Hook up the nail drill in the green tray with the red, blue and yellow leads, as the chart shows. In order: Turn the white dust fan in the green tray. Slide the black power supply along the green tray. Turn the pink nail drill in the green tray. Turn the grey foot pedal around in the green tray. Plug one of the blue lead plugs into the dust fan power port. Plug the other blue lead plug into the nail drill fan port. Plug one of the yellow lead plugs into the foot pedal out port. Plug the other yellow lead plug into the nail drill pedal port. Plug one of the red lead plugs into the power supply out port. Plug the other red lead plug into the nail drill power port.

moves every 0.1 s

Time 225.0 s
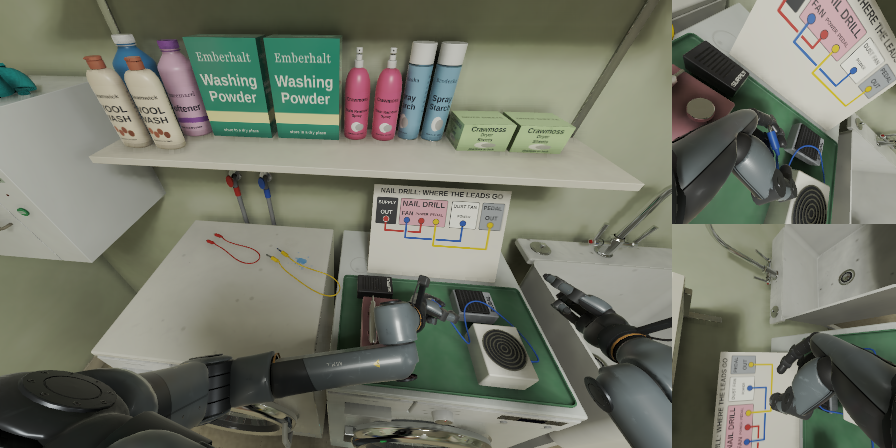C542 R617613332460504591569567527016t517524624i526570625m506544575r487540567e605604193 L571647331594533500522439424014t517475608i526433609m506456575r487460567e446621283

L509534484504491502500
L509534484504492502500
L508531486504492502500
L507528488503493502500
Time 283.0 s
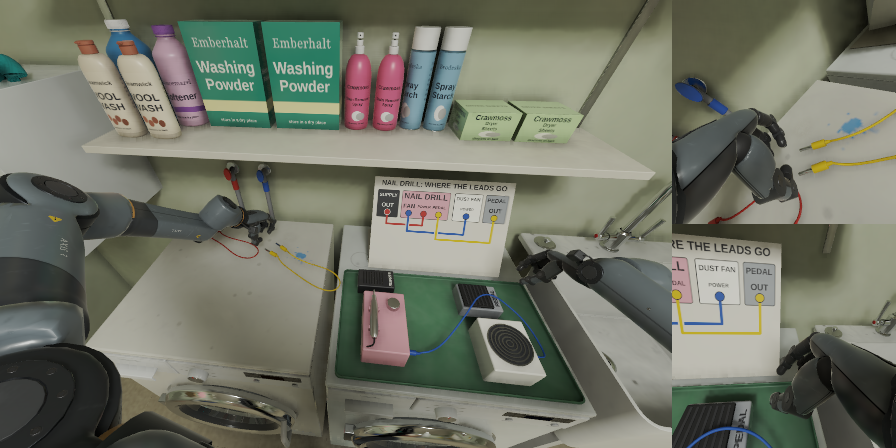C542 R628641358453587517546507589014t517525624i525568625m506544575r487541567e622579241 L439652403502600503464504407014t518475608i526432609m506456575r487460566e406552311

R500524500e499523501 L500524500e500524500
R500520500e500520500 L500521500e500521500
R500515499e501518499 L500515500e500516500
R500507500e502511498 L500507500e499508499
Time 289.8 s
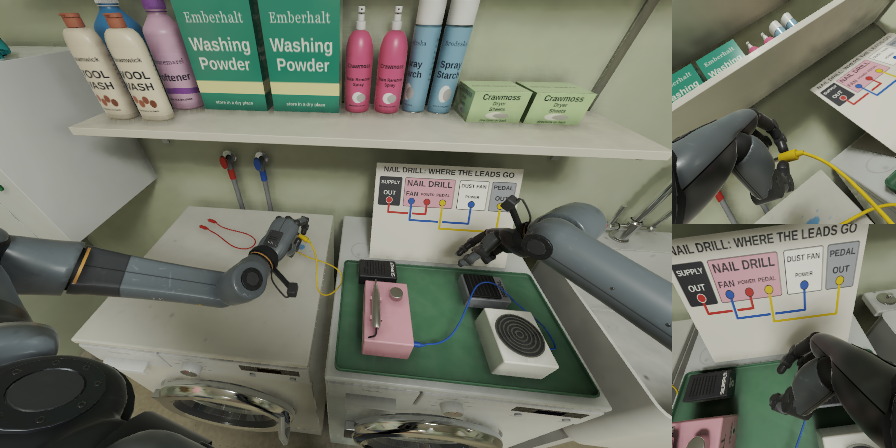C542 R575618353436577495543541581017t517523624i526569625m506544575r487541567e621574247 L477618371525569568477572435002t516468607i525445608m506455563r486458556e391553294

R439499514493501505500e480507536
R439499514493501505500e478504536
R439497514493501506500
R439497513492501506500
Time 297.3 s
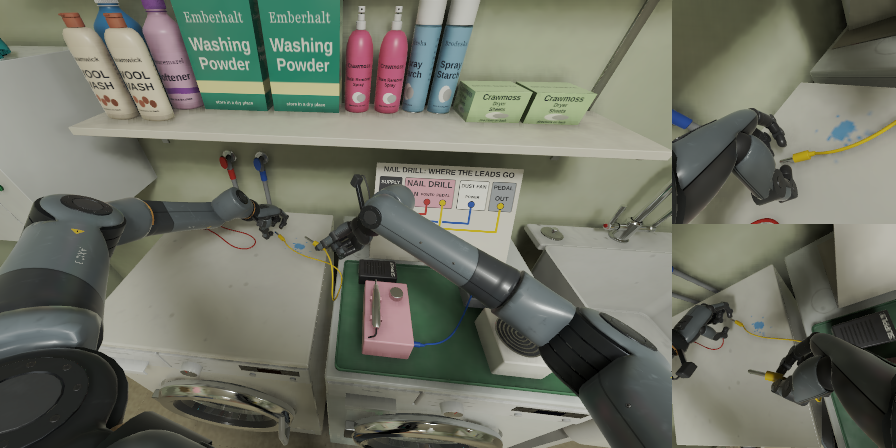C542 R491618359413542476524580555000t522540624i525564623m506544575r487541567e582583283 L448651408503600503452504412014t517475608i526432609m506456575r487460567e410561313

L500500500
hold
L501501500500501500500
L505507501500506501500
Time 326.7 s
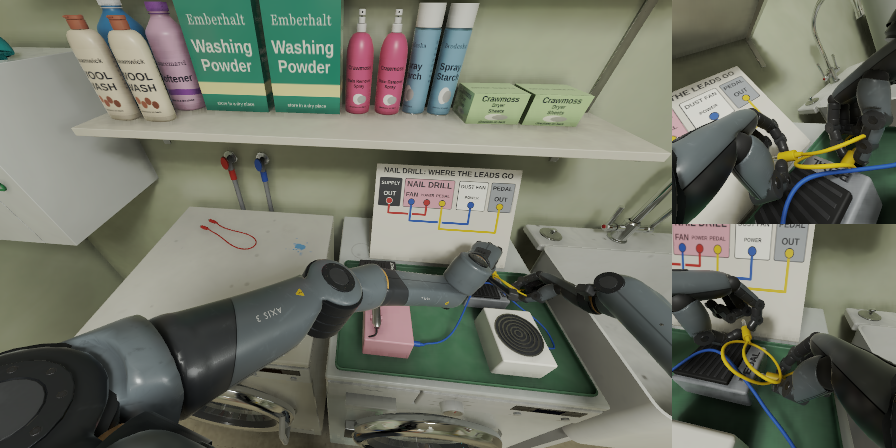C541 R625651348446584506520505598000t522541624i525565625m506544575r487541567e618589240 L608643364539589523447541426000t515466606i525443609m506455563r486457556e497584304

R497505507500495504500
R496506504500501505500t500501499
R495503503499503499500t501502497
R494500503498502493500t501501497
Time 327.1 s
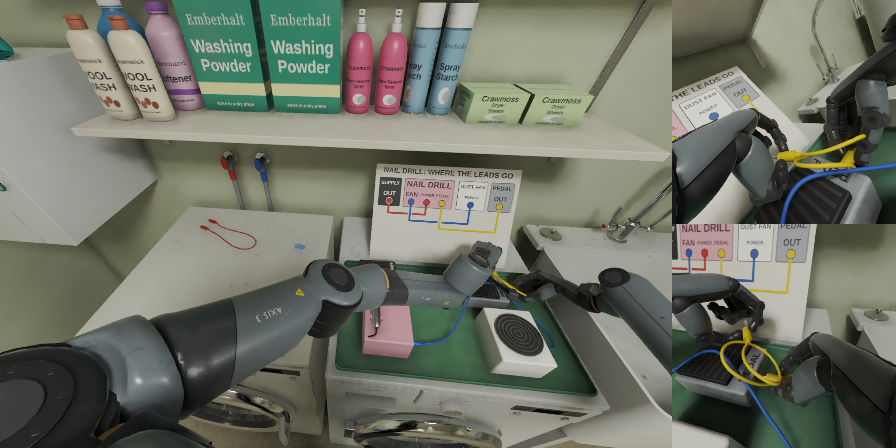C542 R624651349445583506518506598000t520537624i525562624m506544575r487541567e617590242 L608643364539590522447541426000t515466605i525444609m506455563r486457556e497584304

R494502501499503496500t502505497
R496505500500504502500t503511496
R498506503500497504500t504513496
R498506506500491502500
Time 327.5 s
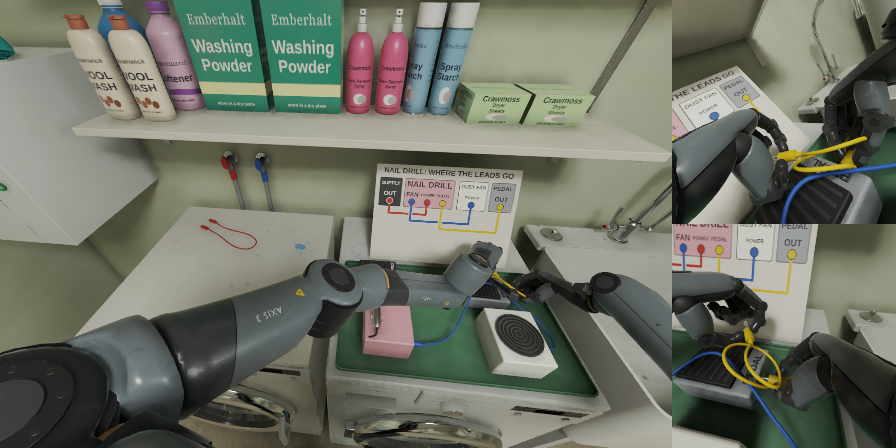C541 R623651349446584507520505598000t521538622i525562624m506544575r487541567e618590240 L608643364539589522447541426000t515466606i525443609m506455563r486457556e497584304

R497505505499495501500t502512496
R496504502499501501500
R496504501500503501500t501512496
hold
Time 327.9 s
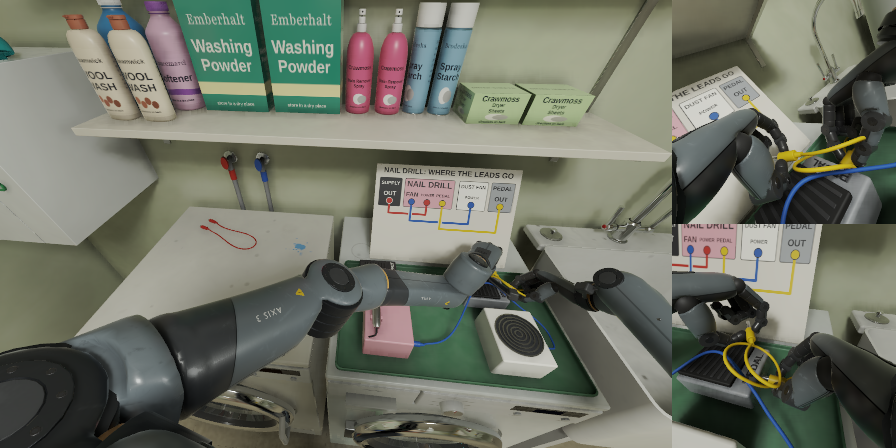C542 R623651349446584506519505598000t521539622i525562624m506544575r487541567e618590241 L608643364539590522447541426000t515466605i525443609m506455563r486457556e497584304

Rt503511496
hold
hold
R497505503
hold
Rt504511496
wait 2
R496505503t504511496
R495505503499501500500
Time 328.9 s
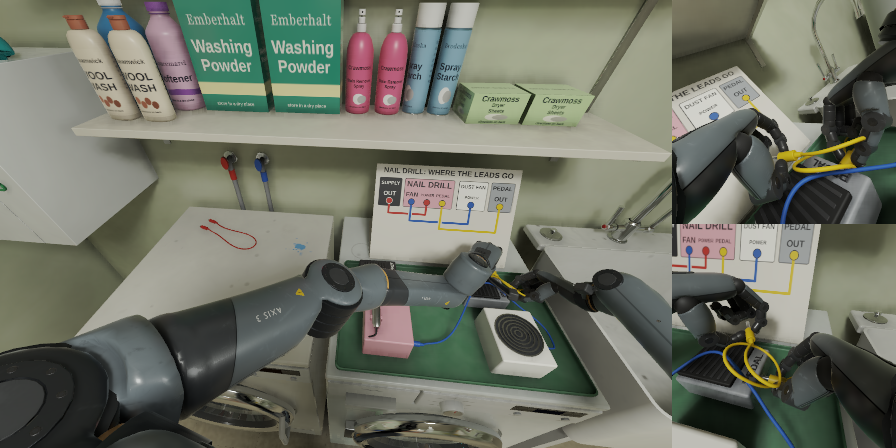C542 R623651349446584506519505598000t521538623i525562624m506544575r487541567e618590240 L608643364539590522447541426000t515466605i525443609m506455563r486457556e497584304

R494506503
R494506504499498501500
R494506505499496501500
R494506504499499501500e501499502
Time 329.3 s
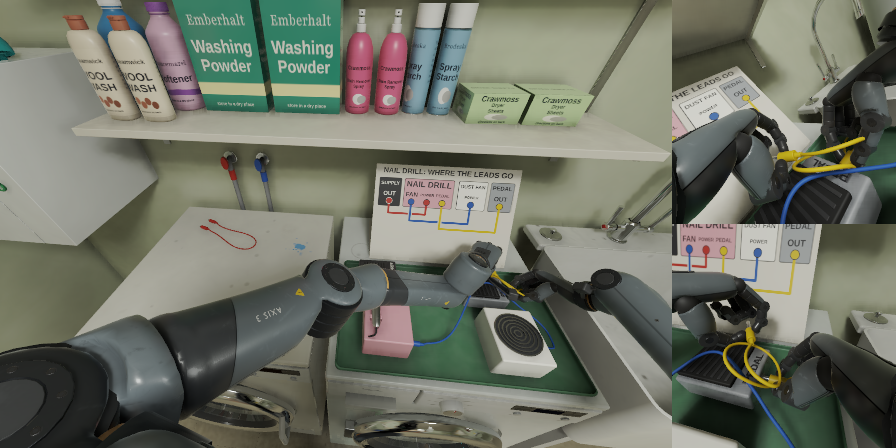C541 R623651349446584506518505598000t522539622i525562624m506544575r487541567e618590241 L608643364538590523447541426000t515466605i525443609m506455563r486457556e497584304

R494506502499502501500
R494507503499500501500
R494507505499496501500
R494506504
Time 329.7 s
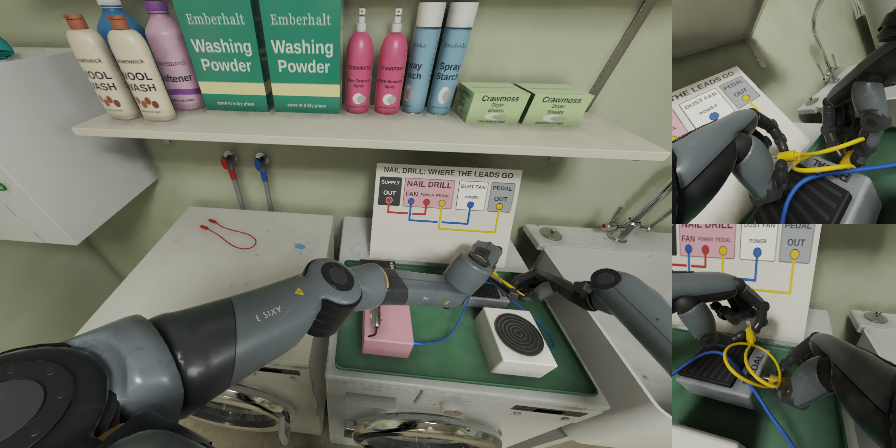C541 R623651349446584505518505598000t522539622i525562624m506544575r487541567e618589242 L608643364539589523447541426000t515466605i525443609m506455563r486457556e497584305

R493506503500500501500
hold
hold
hold
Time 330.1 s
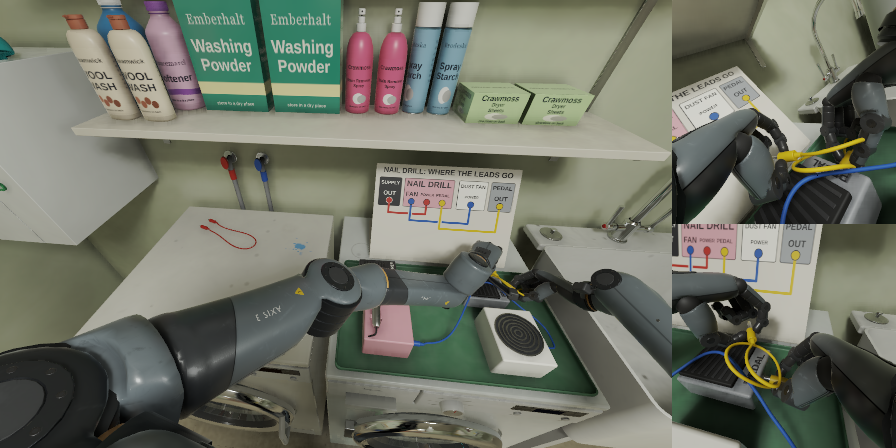C541 R622651349446584506519505598000t522539622i525562624m506544575r487541567e618589241 L608643364539589523447541426000t515466605i525443609m506455563r486457556e497584305

R498505503t494485501i500505501
R501503502t493483501i501506501
R502503502t493482501i501507502
R503502502499500500500t497493501i500503501
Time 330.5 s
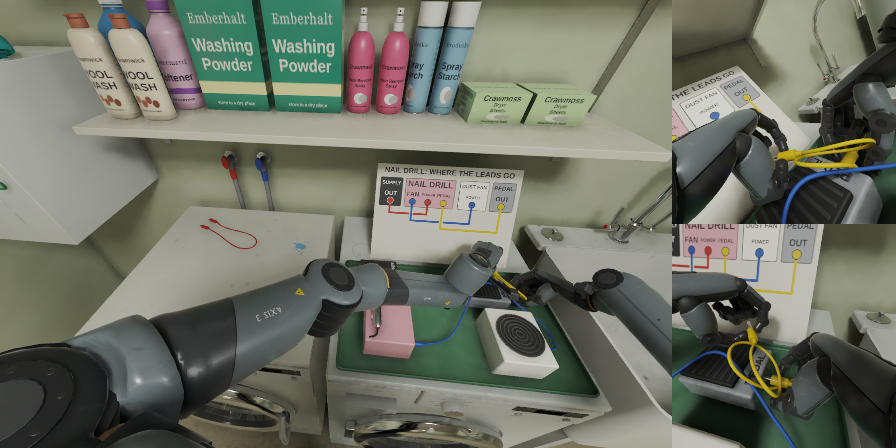C542 R623651349445584506518505598017t515522623i525568625m506544575r487541567e619589240 L608643364539589522448541426000t516466605i525443610m506455563r486457556e497584304

R503502501t501501500i500499500 L501510502
R503503501t502504500
R506504501500501500500t502504500 L501510502
R509504502
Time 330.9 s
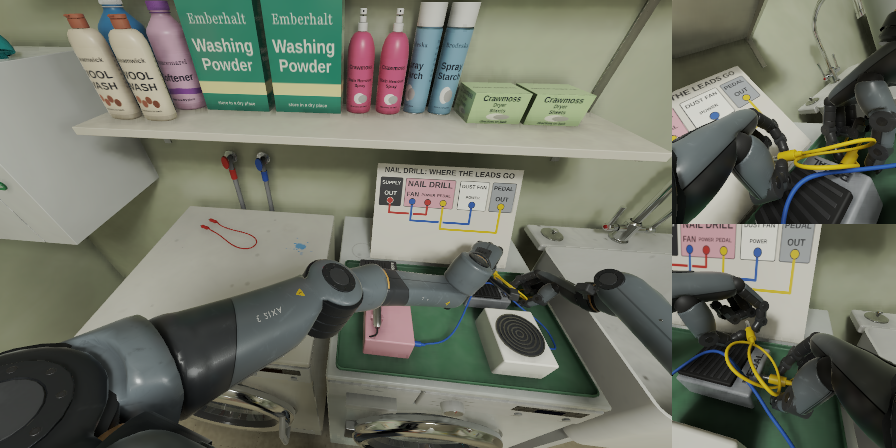C542 R624651348446584506519505598013t517525624i525567625m506544575r487541567e619589240 L608643364539589522448541426000t516466605i525443610m506455563r486457556e498584304

R512504501499501500500
R512504502499501500500
R512504502500502500500
R509503502
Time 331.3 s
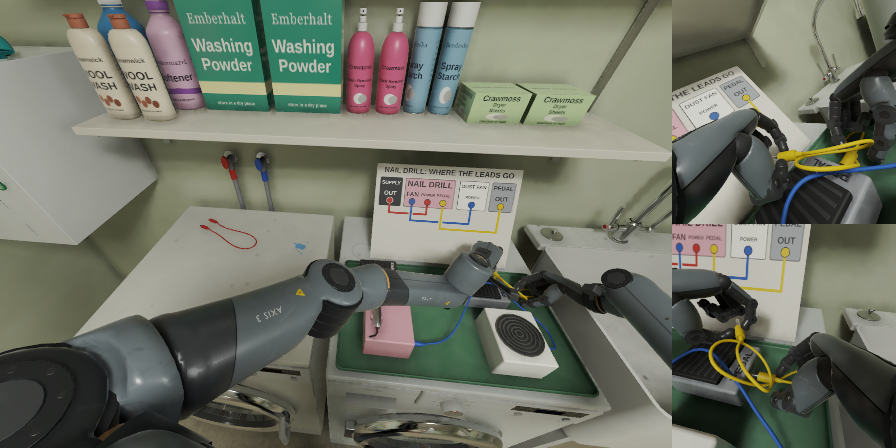C542 R628651348446584507521505598012t517526624i525567625m506544575r487541567e618589242 L608643364539589522447541426000t516466605i525443609m506455563r486457556e498584304

R506503502 L500510502
hold
hold
hold
Rt504512500i499494500
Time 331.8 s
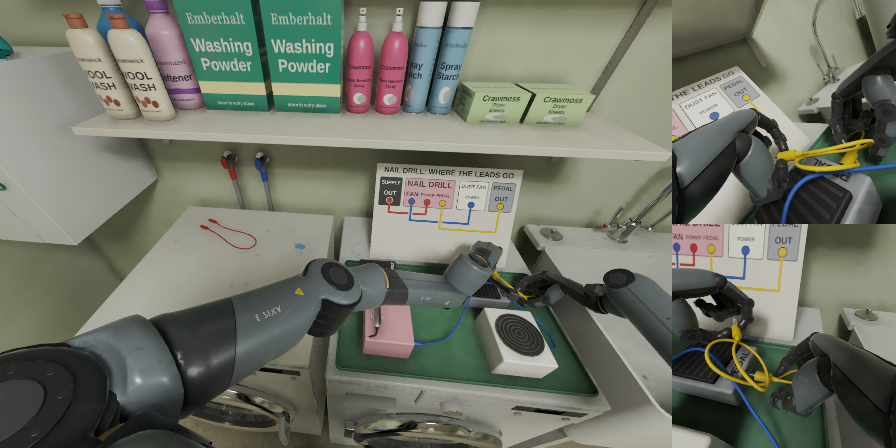C542 R629651348446584507521505598012t517526624i525567625m506544575r487541567e618589242 L608643364539589522448541426000t516466605i525443610m506455563r486457556e497584304

Ri499490497
Rt504513499i499490497
Rt502508499i499490497
Ri499490496
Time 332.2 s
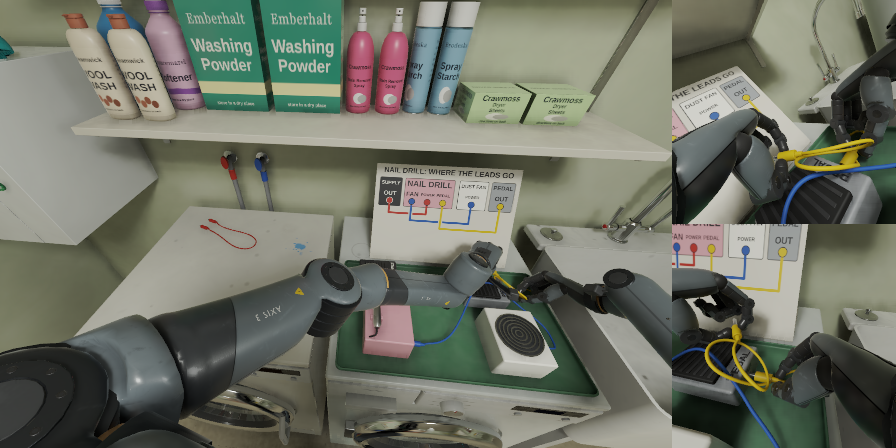C542 R629651348446584507521505598000t521539624i525558623m506544575r487541567e618589242 L608643364539589522448541426000t516466605i525443610m506455563r486457556e497584304

Rt501505499
Rt502507497
Rt502508496
Rt503508496
Rt503511495
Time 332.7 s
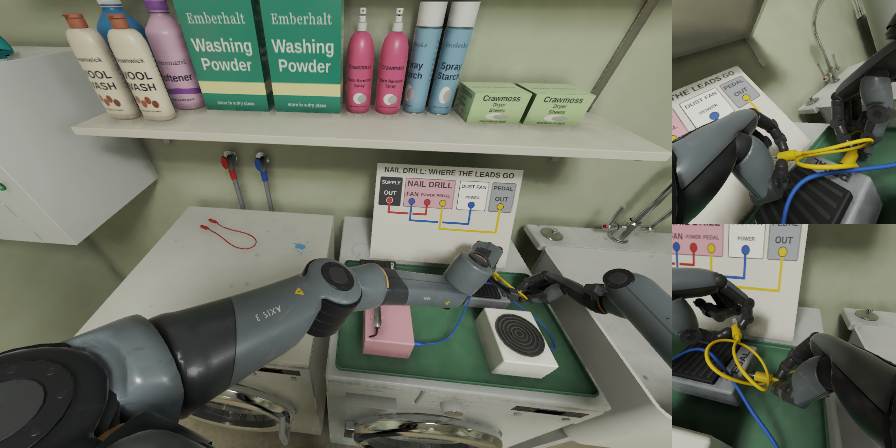C542 R629652348446584507521505598000t522540623i524557623m506544575r487541567e618589242 L608643364539589522448541426000t516466605i525443610m506455563r486457556e497584304

Rt503513495
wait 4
R502502501
hold
hold
hold
R500502502
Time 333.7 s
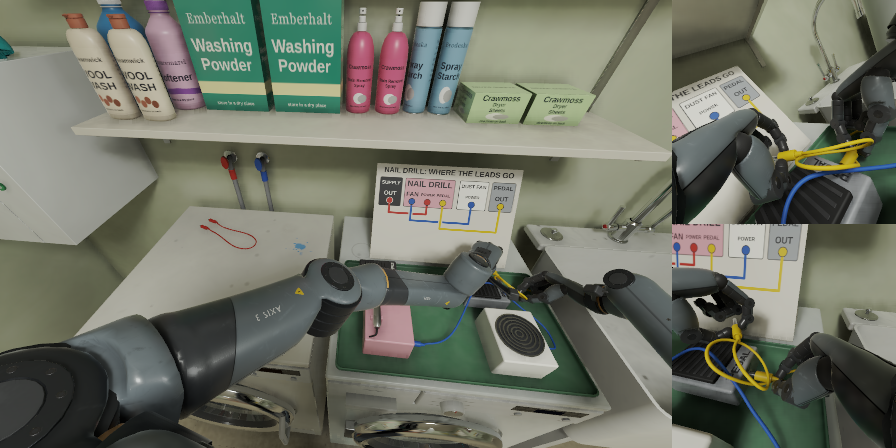C542 R629651348446584507521505598000t522541622i525558623m506544575r487541567e618589241 L608643364539589522448541426000t516466605i525443610m506455563r486457556e497584304

R498502502
R497503502
R496504502
R495504502499501501500
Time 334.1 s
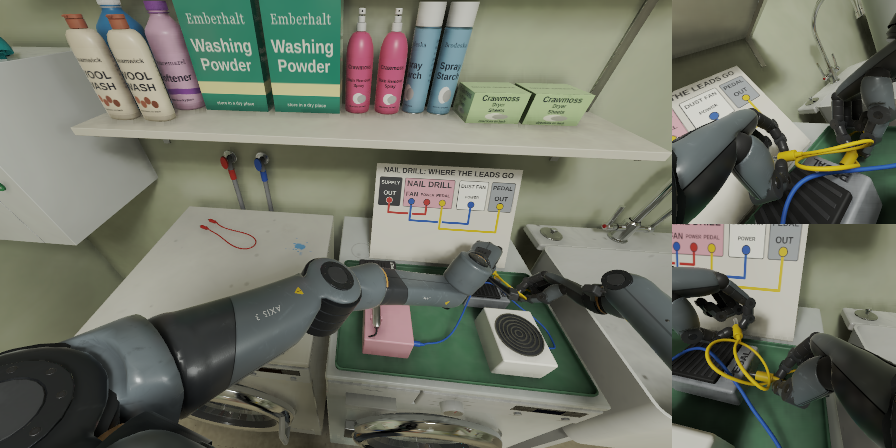C542 R628652348446584507521505598000t522541622i525558623m506544575r487541567e618589241 L608643364538590522447541426000t515466605i525443609m506455563r486457556e497584305

R494504502499502501500
R494504504500498501500
R494504505500495501500t501500501
R494504504499498501500
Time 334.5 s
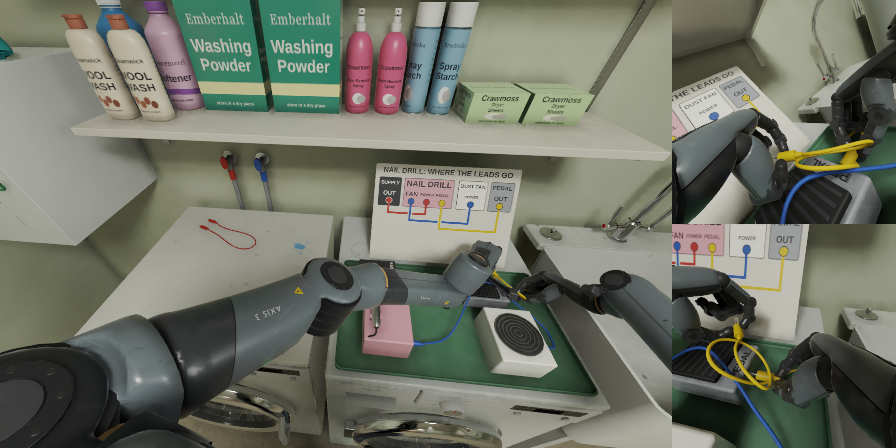C542 R627652348446584507520505598000t521541622i525558623m506544575r487541567e618589242 L608643364538590522447541426000t515466605i525443609m506455563r486457556e496584305

R494505502499503500500t503501501
R495505502500500500500t504505500
R496505503500495501500t505508499
R495504503499499501500t505511497
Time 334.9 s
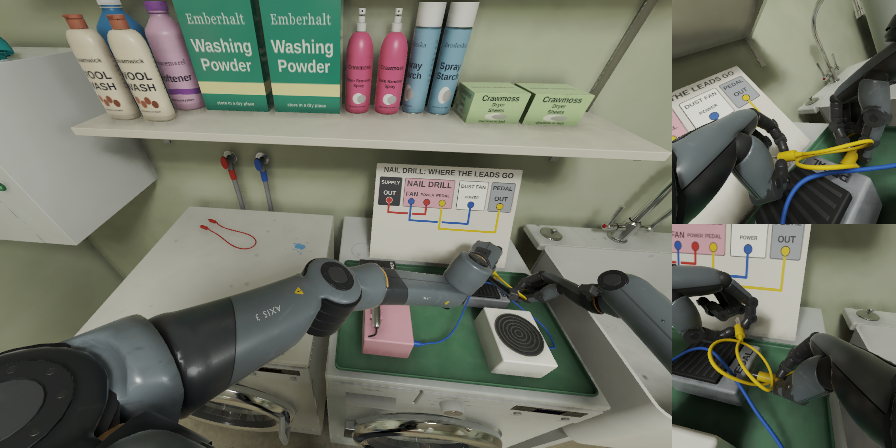C542 R627652349446584507520505598000t522539625i524557622m506544575r487541567e617589242 L608643364538590523447541426000t515466605i525443609m506455563r486457556e497584305

R494502501499504501500e505496491
R494502502500500501500t500503498
R494503505500494501500t499499498
R494503505500496501500t499496498
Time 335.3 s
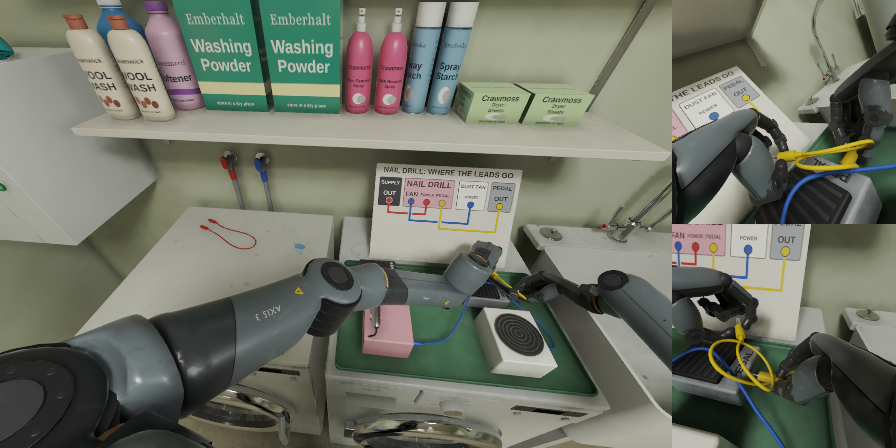C542 R627652348446584506520505598000t521539624i524557622m506544575r487541567e618588242 L608643364538590522447541426000t515466605i525443609m506455563r486457556e496584305

R494504503499501501500t500499497
R494504501t503506496
Rt504511497
R494503501500499501500
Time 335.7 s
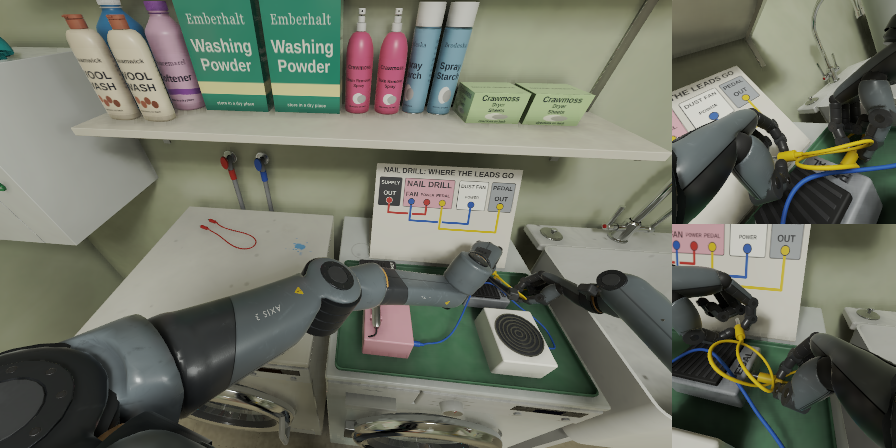C542 R626652348446584507522506597000t521538622i524556622m506544575r487541567e618588241 L608643364538590522447541426000t515466605i525443609m506455563r486457556e496584305

R494503502t502509498
hold
Ri499491497
Rt503507498 L501510502
L502511502e505504492
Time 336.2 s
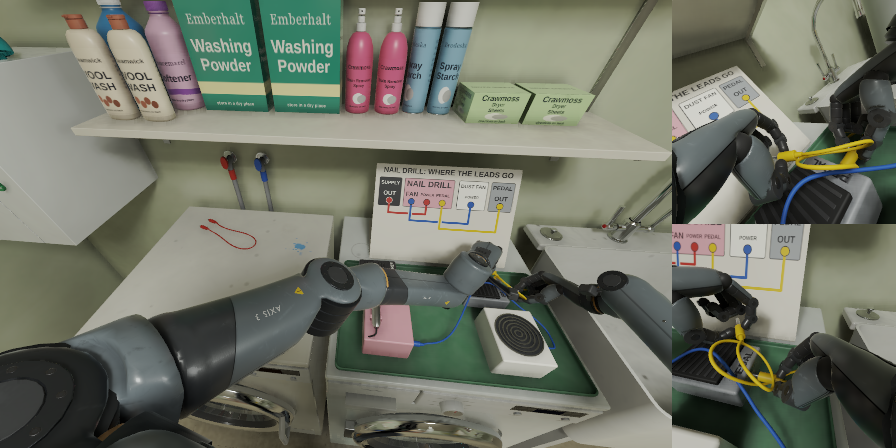C542 R627652348446584507522505597000t521539622i524557622m506544575r487541567e618588241 L608643364538590522447541426000t515466605i525443609m506455563r486457556e497584305

R494504503t504507498
R493504504499500501500 L502512502
R492505504499501501500
R492505505500498501500
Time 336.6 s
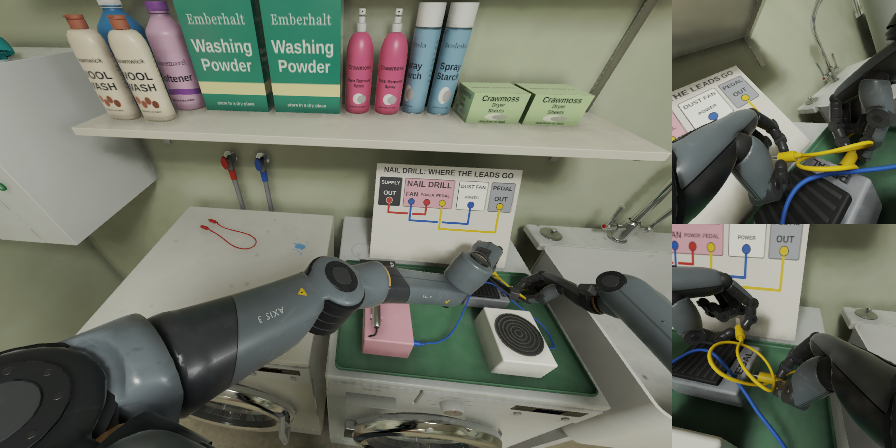C541 R627652349447584508523506597000t521539622i524557623m506544575r487541567e619588241 L608643364538590522447541426000t515466605i525444609m506455563r486457556e498583305

R492505506500495501500
R491506505499498501500
R491506503499502501500
R491505504500499501500t501507498
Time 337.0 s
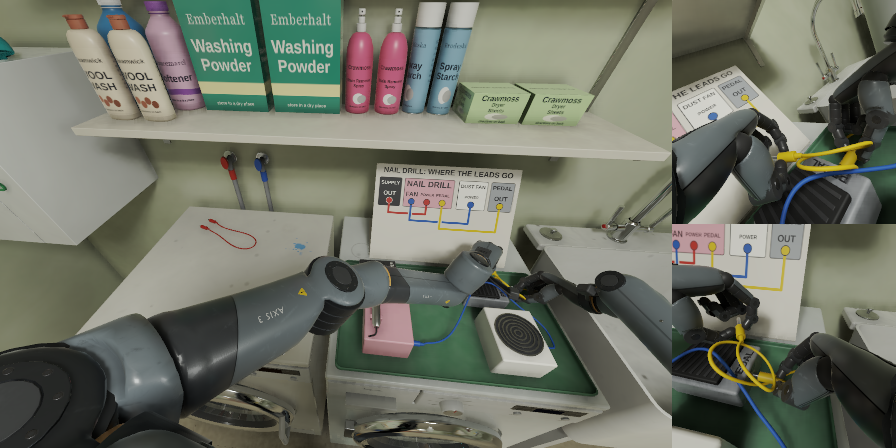C541 R626652349447584508523505597000t521539622i524557623m506544575r487541567e619588241 L608643364538590522447541426000t514466605i525444609m506455563r486457556e498583305

R491505506500495501500
R491505505499498501500
R491505503499502501500t502507498
R494505502499501501500t503508497
